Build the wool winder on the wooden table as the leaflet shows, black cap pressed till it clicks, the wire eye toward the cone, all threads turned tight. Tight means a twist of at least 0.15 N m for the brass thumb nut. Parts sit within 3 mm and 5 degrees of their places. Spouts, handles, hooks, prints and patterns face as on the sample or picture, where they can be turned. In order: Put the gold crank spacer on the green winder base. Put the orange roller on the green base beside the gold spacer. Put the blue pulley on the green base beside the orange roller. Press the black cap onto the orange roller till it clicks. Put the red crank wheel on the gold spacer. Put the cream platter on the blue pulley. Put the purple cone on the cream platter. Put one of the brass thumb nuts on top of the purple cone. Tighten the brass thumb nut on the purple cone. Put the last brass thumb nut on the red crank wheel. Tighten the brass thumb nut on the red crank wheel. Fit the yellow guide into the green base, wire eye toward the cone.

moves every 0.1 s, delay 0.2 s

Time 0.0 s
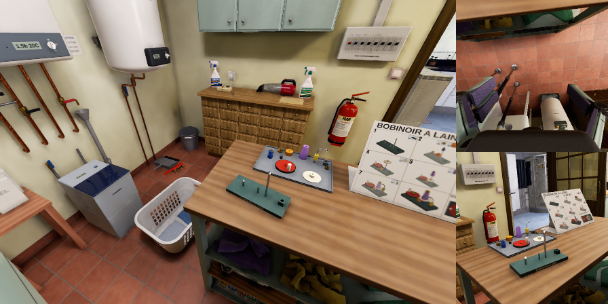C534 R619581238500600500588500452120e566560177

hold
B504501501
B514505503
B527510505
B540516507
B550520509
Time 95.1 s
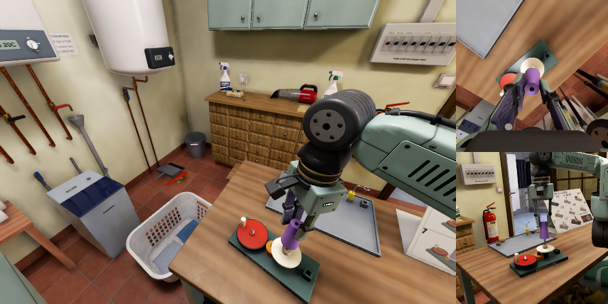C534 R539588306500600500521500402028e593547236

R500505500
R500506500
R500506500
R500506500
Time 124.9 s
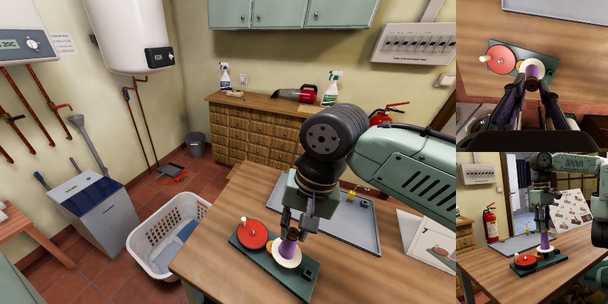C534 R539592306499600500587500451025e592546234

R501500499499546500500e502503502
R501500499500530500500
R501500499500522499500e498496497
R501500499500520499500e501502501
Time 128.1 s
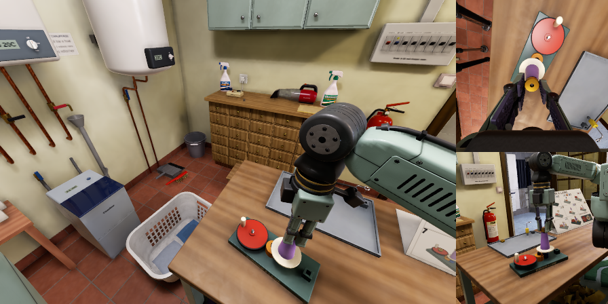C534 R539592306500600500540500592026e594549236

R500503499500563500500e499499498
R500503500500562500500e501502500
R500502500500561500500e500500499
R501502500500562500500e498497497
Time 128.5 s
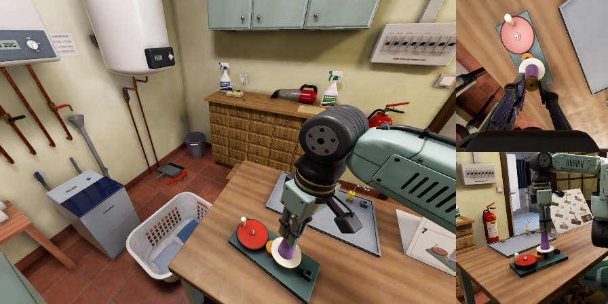C534 R539593306500600500593500537025e592546234

R501502500500562500500e500501500
R501502500500561500500e501503501
R501502500500563500500e499499499
R501502500499562500500e500500500
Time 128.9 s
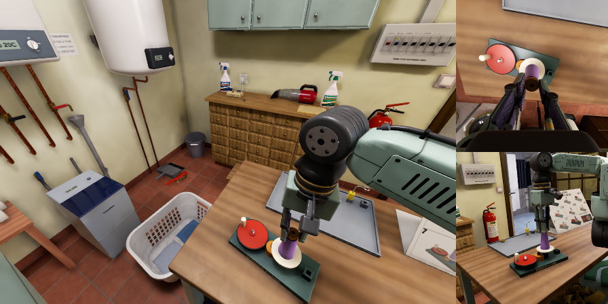C534 R539593306500600500587500451025e592546234

R501502499499562500500e500501501
R501502499499562499500e500499500
R501502499499561499500e498496499
R501502499499558499500e493487492
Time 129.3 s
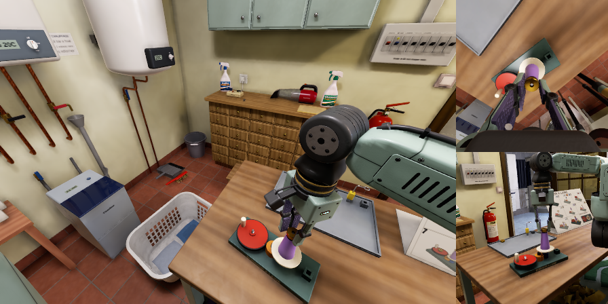C534 R539593306499600500505500400025e592545233

R501502499500538500500
R501502498500514500500
hold
hold
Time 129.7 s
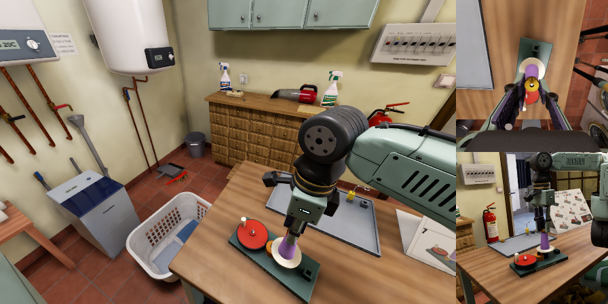C534 R539593306500600501452500412025e590542231

R501500498499475499510
R501499498499450499507
R502499498499439500500
R501499500500438500500e514531521
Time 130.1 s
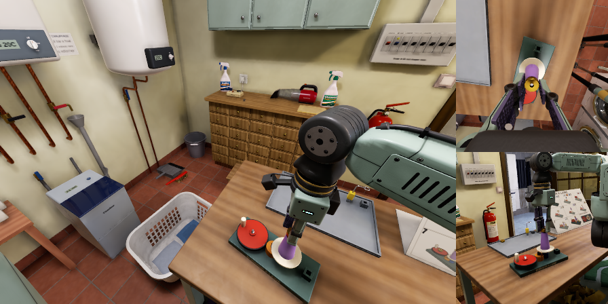C534 R539593306500600500473500404027e591544232

R500500501500438500500e506515512
R500500500500439499500e502505505
R500500500500439499500e499497500
R500500500500438500500e499498500
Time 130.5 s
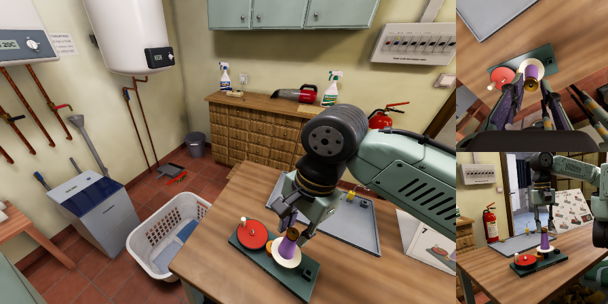C534 R539593306500600500558500419032e597557240

R500500500500439500500e500501501
R500500501500438500500e500499500
R500500501500438500500e499497500
R500500501500438500500e500500501
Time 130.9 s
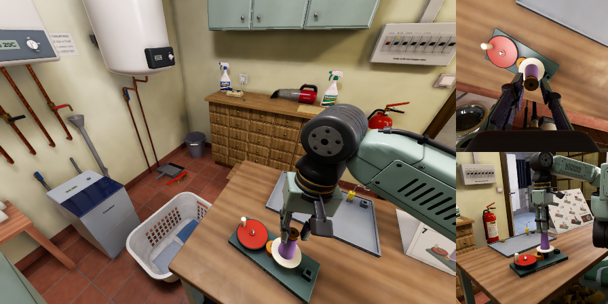C534 R539593306500600500600500495032e597557241

R500501500500437500500e500502502
R500500500500438500500e500500500
R500500500500438500500e499497499
R500500501500438500500e499497499
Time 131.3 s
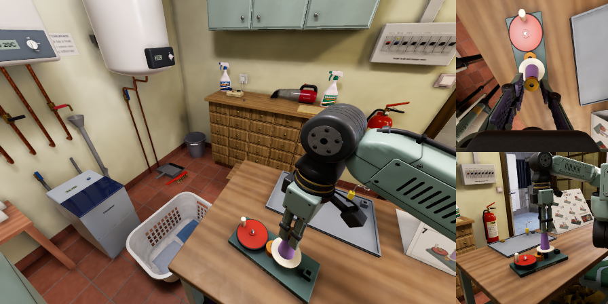C534 R539593306500600500558500582032e597557241

R499500500500439500500e500499500
R499500500500439500500e500500501
R499500500500438500500e501502502
R500500500500439500500e500499499
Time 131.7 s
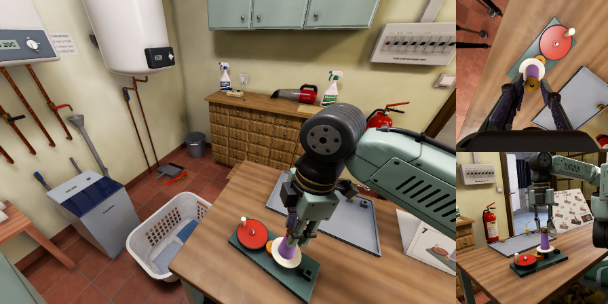C534 R539592306500600500482500598032e597556241

R500500500500438500500e500498498
R500500499500438500500e501501500
R499500499500437500500e502505502
R500500500500447500489e500500499
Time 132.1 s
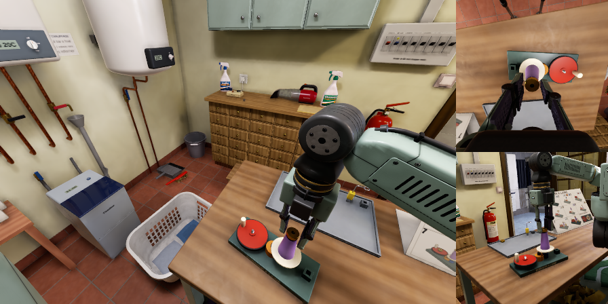C534 R539593306500600500412500548032e597556241

R500500500500489500500e494484488
R500500500500533500500e486468478
R500502500500557500500e485469478
R501503500500563500500e493487489
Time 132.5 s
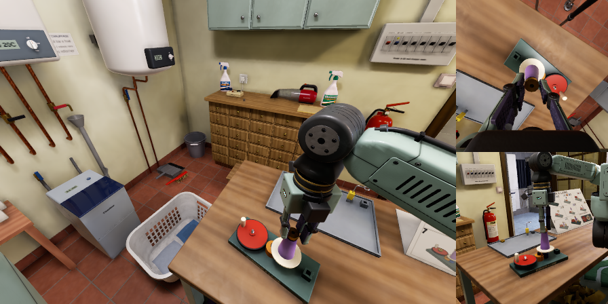C534 R539593306500600500400500507026e596554240

R501503500500564500500e499498497
R501503500500562500500e499499498
R501503500500563500500e501501500
R501503500500563500500e501502500
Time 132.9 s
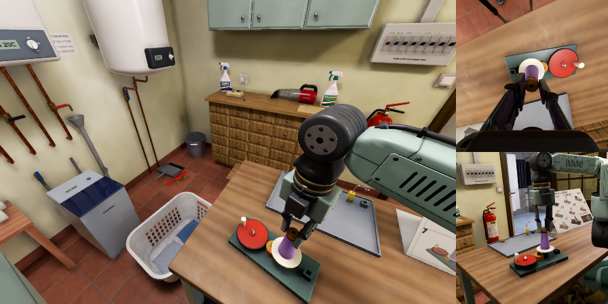C534 R539593306500600500442500582026e592547235

R501502499499562500500e500499499
R501502499499563500500e499498497
R501502499500562500500e500501499
R501502499500563500500e501502500
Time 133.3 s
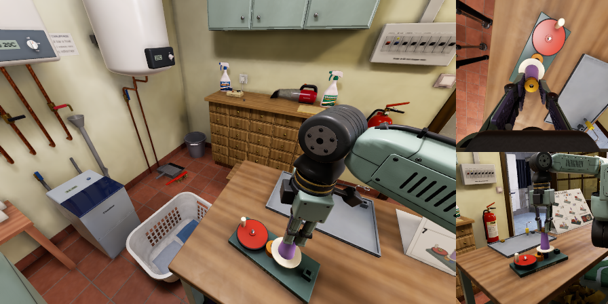C534 R539593306500600500528500596025e592546234

R501502499499562500500e500500500
R501502499499564500500e500501500
R500502499500563500500e501503500
R500502499500563500500e501502500
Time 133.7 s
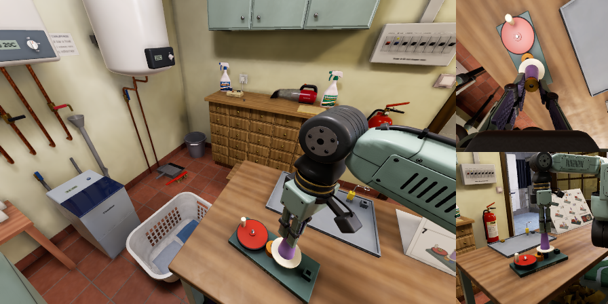C534 R539593306500600500592500538025e592546234

R500502499500562500500e500500499
R500502499499562500500e499498499
R500502499499562500500e501501501
R500502499500562500500e501502501
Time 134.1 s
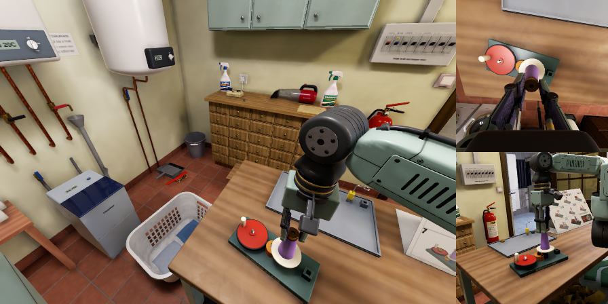C534 R539593306500600500587500451025e592546234

R500502499500562500500e500500499
R500502499500562500500e501502501
R500502499499563500500e496494497
R500502499499558500500e491486492
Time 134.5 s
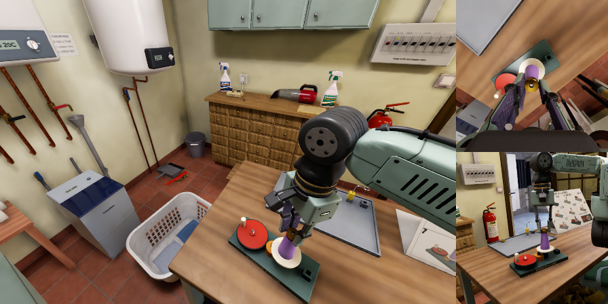C534 R539593306500600500517500401025e592546234

R500502499500537500500
R500502499500514500500
Re501501501
hold
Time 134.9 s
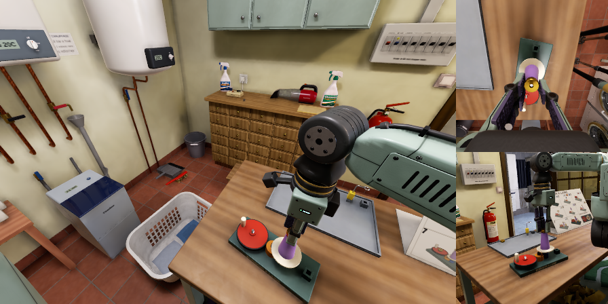C534 R539593306500600501453500412025e589542231

hold
R500500499499476500510
R501499499499451500507
R501499499500438500500
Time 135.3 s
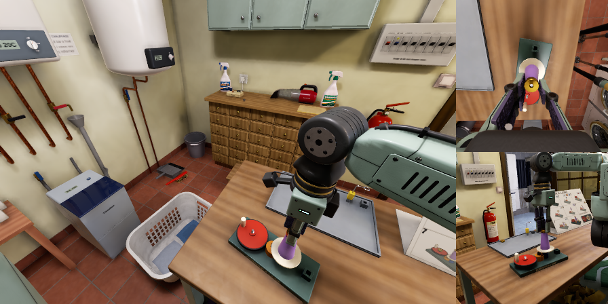C534 R539593306500600500454500411025e590542231

R500499500500438500500e514531521
R500500500500439500500e503510509
R501500500500439500500e500501501
R500500500500439500500e500500501
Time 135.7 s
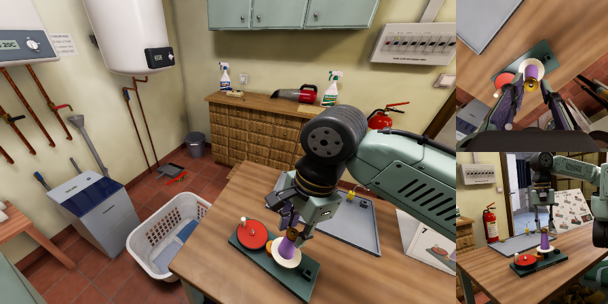C534 R539593306500600500550500413033e597556240

R500500501500447500489e501502503
R500500500500488499500
R500500500500533500500e488473482
R500502499500556500500
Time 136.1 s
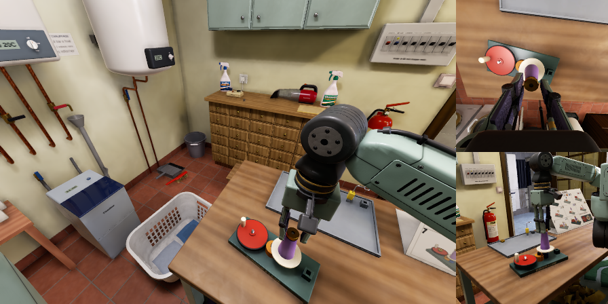C534 R539593306499600500592500461030e597557241

R500503499500561500500e489479486
R500503499499564500500e496493496
R500503499499564500500e499498499
R500503499499562500500e497495497
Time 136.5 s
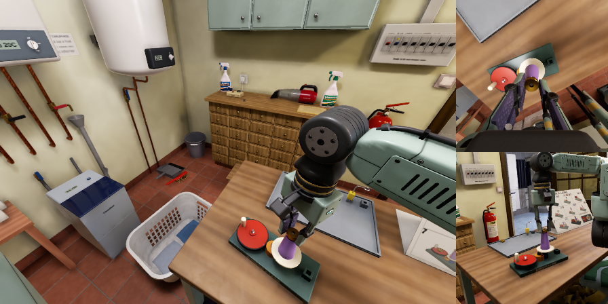C534 R539593306500600500528500404025e592546234

R500503499500558500500e492488492
R501502499500537500500
R501502498499516500500
R500500500500497500500
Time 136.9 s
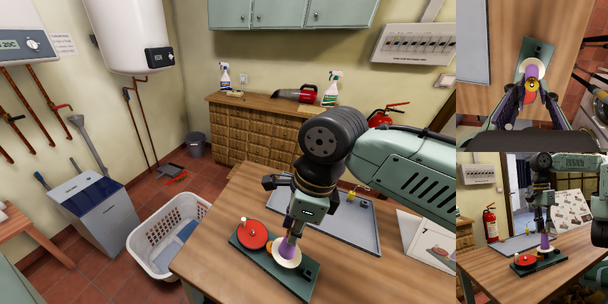C534 R539593306500600501455501411026e590542231

hold
hold
hold
hold
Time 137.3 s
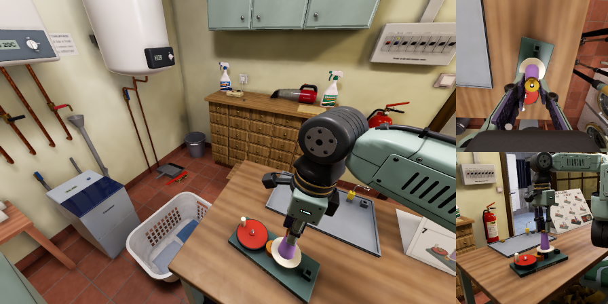C534 R539593306499600501457501410025e590543232

R500500499499500500510
R500500499499497499507
R500500499499481499500
R500500499500463500500
R501500500500455500500
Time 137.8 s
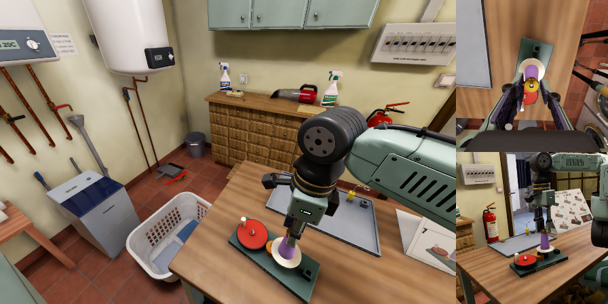C534 R539593306500600500467500405032e591545234

R501500500500455500489e513528518
R500500500500472500500
R500500500500490500500
hold
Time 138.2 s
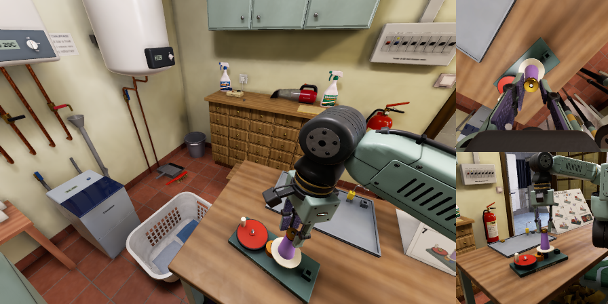C534 R539593306500600500521500402027e596554239

R499500499499503500500
R499502499499515500500
R499503499500529500500
R499503499500537500500
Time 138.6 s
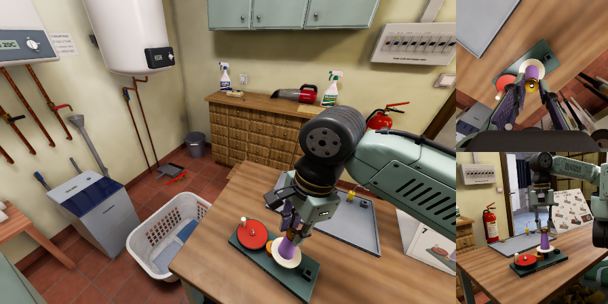C534 R539593306500600500517500401026e596554239

R499502500500536500500
R500501500500523500500
hold
hold
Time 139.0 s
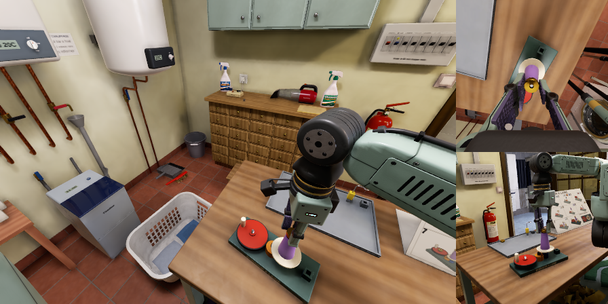C534 R539594306500600500475500403026e593547235

hold
R501499499499476500510
R501497499499452500508
R501498499500441500500e513529519
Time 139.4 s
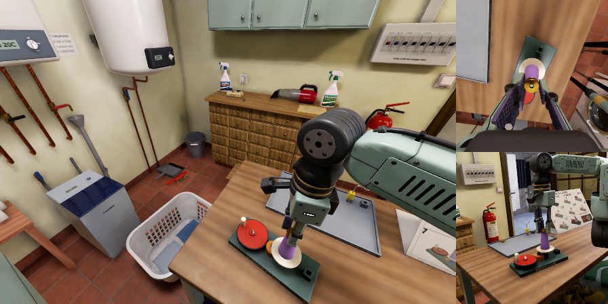C534 R539594306500600500474500403025e592546234

R501499500500441500500e506514509
R500500500500440500500e502505504
R500500500500441500500e501503502
R500500501500441500500e500500501
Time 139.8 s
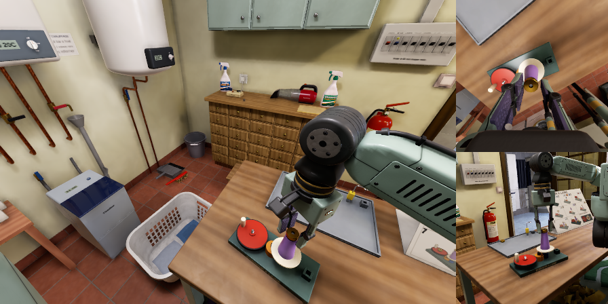C534 R539593306500600500555500416033e597556240

R500500501500441500500e499499501
R500500501500441500500e499498500
R501500500500441500500e498496498
R501500500500441500500e498495497
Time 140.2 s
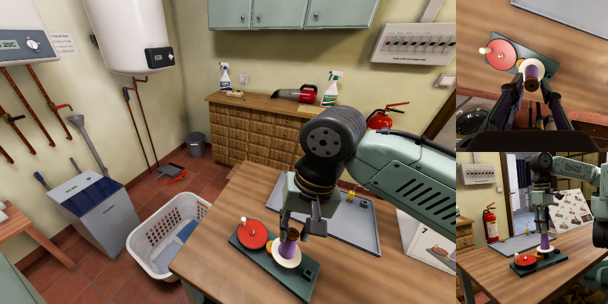C534 R539593306500600500600500498033e597556241

R500500500500441500500e499498499
R499500501500440500500e500499501
R499500501500441500500e501501502
R500500500500442500500e501502502
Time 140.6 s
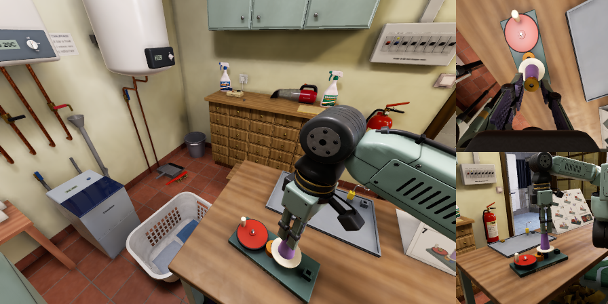C534 R539593306500600500574500567033e596555240

R500500500500440500500e501502501
R500500500500441500500e500500501
R499500500500441500500e500499500
R499500500500440500500e500499499
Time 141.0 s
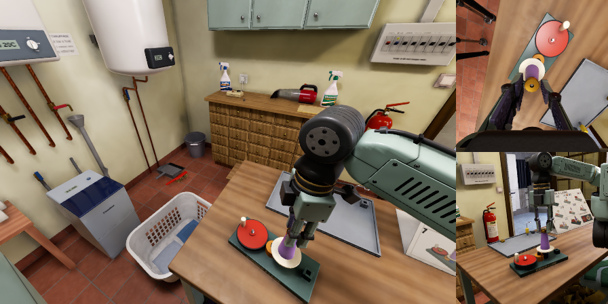C534 R539593306500600500499500600033e597556241

R499500500500442500500e500499499
R500500500500441500500e500500500
R500500499500440500500e501502500
R500500499500440500500e501503501
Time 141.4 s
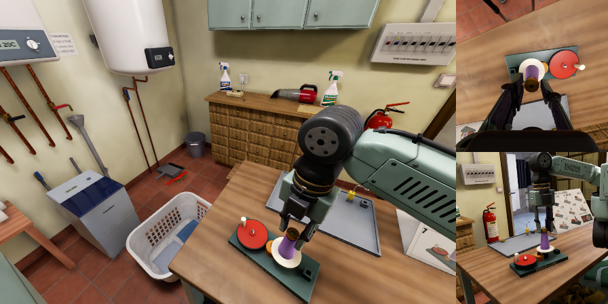C534 R539593306500600500424500565033e596555241

R500500500500449500489e499498498
R500500500500489500500e493484489
R500500500500533500500e486469479
R500501500500557500500e487473482
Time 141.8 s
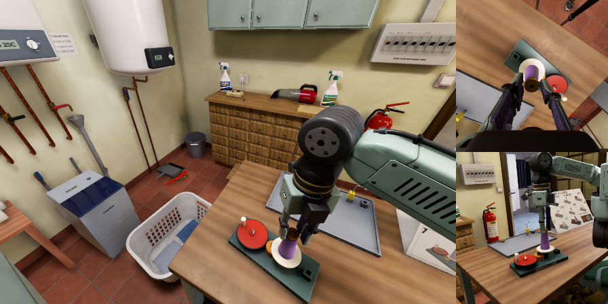C534 R539593306500600500400500495031e597556241

R501502500500562500500e494487490
R500502499500562501500e500500498
R500502500500560500495e501501500
R501500500500480499500e499499500
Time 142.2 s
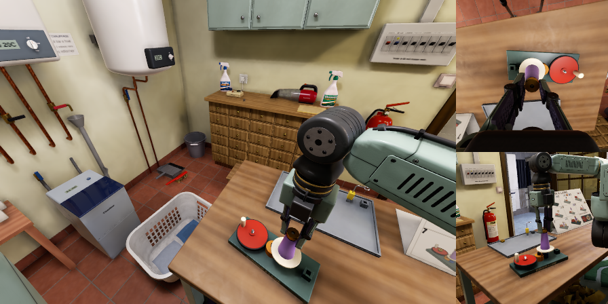C534 R539594306500600500425500567026e592547235

hold
R501499500500465500500
hold
R501499501
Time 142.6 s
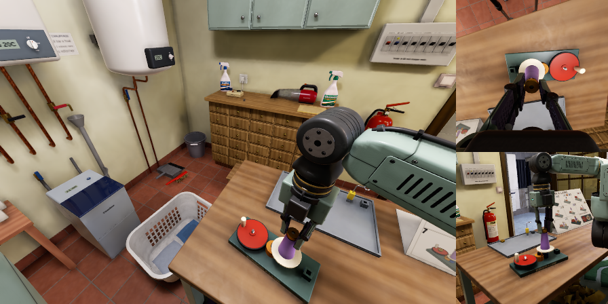C534 R539594306501600500422501563026e592546235

R501500501501506500492e501503502
R501501501501519500500e502504502
R501502501501530500500e501503501
R501502501500535500500e500500500
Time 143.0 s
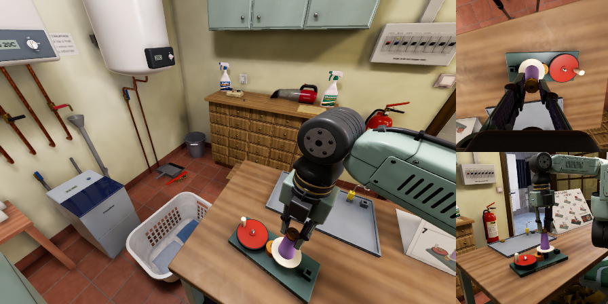C534 R539594306500600500425500567025e593547235

R501502501500529500500
R501502501500516500500
hold
R500501500500501500500
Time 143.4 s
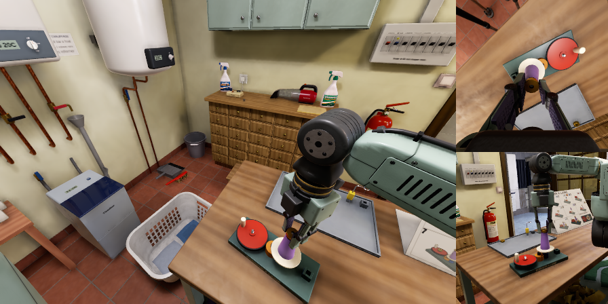C534 R539594307500600500460500591025e592547235

R500501500500500500504
R500501500500510500500e503505502
R499501500500530500500e502503501
R499501500501537500500e502505502
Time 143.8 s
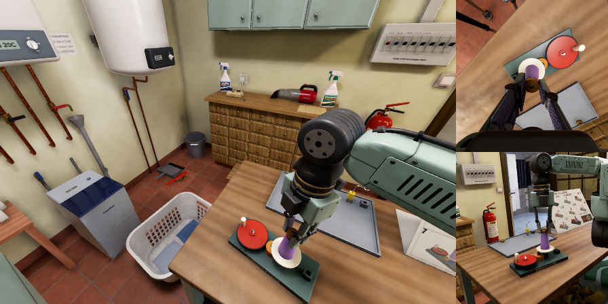C534 R539594306500600500462500593025e592546234

R499501501501524500500
R500500501500508500490
hold
hold
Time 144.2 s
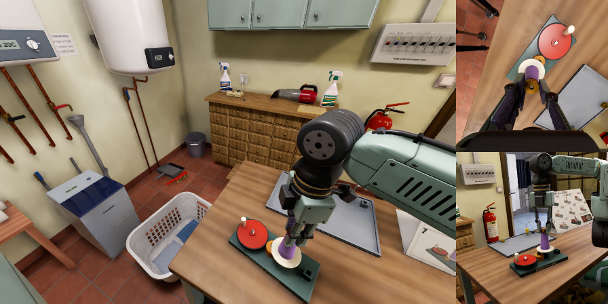C534 R539595306500600500499500600025e593548235

R501500500500500500504
hold
hold
R501500500500522500500e500500500
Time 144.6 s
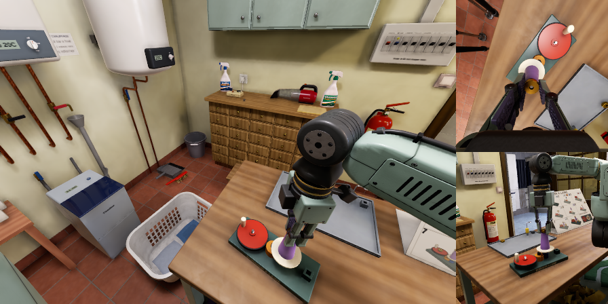C534 R539595306500600500500500600025e593548235

R501500500500540500500e499498499
R501500500500532500500
R500500501500512500500
hold
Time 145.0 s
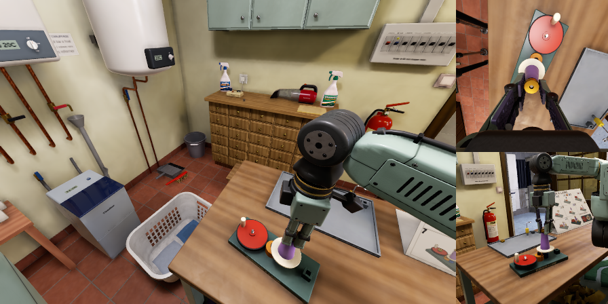C534 R539595306500600500534500594025e593548235

hold
R500500501501521500500e501503501
R500500501501538500500e501503500
R500500501501530500500
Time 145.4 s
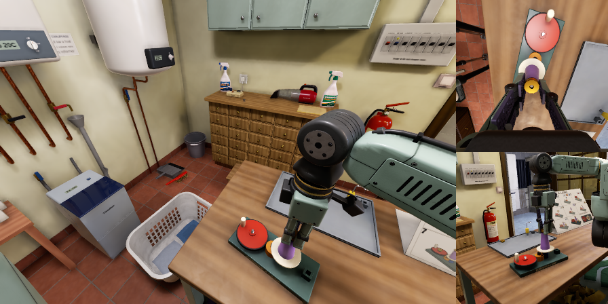C534 R539595306500600500540500592025e592547235

hold
R501500500500502500500
hold
R501500500500501500510
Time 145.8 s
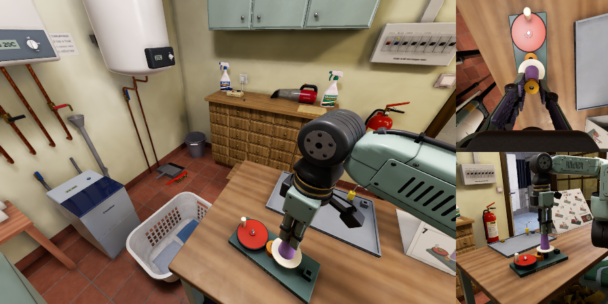C534 R539595306500600500568500573025e593547234

R501499500500500500508
hold
hold
hold
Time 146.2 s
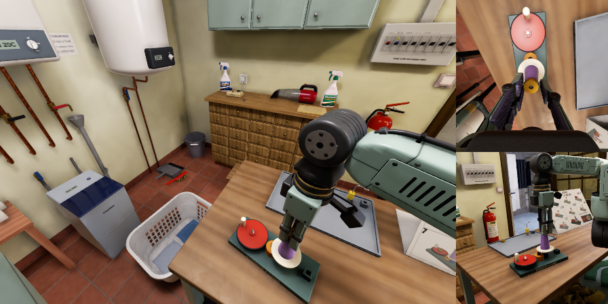C534 R539594306500600501568500573033e592547234

R499497500
R499494500
R500495500
R500498500
hold
